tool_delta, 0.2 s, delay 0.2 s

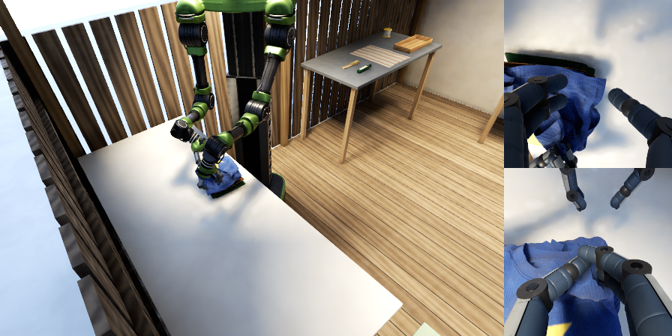R -277 992 1145, 32 59 -74, -88 -12 -47, 0, tips 0 -5 146, 12 -2 145, -12 7 149. L -243 1005 1030, 4 98 21, -83 14 -54, 42, tips 0 30 145, 12 -29 146, -12 -29 146. Base. Camera 1134, -4 66 75, 100 5 0

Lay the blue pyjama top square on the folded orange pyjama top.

R497501491502502500501t500526484i500484491m500475487 L475512522511500498501t500501500i500500500m500500500 B500500500
